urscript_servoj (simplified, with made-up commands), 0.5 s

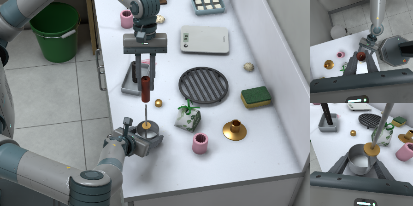R joints -66 138 42 129 4 -25 99, 599 -87 25, 52 63 -58, 77 -64 0, 79. L joints 131 5 -108 71 -35 76 142, 582 -125 321, -4 -34 -94, -99 12 0, 26. Torso joints 548. Camera 438 -1201 1495, 10 65 -76, 99 -15 1
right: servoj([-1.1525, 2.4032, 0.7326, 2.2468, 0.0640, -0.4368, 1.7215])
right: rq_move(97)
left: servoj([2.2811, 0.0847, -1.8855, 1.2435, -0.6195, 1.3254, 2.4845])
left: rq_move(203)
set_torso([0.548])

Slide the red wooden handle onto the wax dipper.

right: servoj([-1.1555, 2.4015, 0.7349, 2.2473, 0.0608, -0.4389, 1.7212])
right: rq_move(117)
left: servoj([2.2652, 0.1038, -1.8943, 1.2965, -0.6349, 1.2722, 2.4929])
left: rq_move(255)
